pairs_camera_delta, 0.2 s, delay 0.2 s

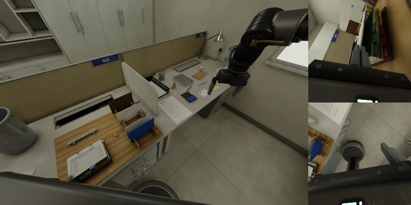R 347 -48 528, 0 69 72, 99 9 -9, 110. L -456 417 561, 35 -63 69, 9 76 64, 3. Base. Camera 776, 0 -69 -72

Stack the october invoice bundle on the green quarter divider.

R: position x=+0 y=+0 z=+0 | L: position x=-3 y=+4 z=-4 rotation rx=+0.3 ry=+0.1 rz=-0.1 grip=+13 | base forward=+0 left=+0 turn_left=+0.0
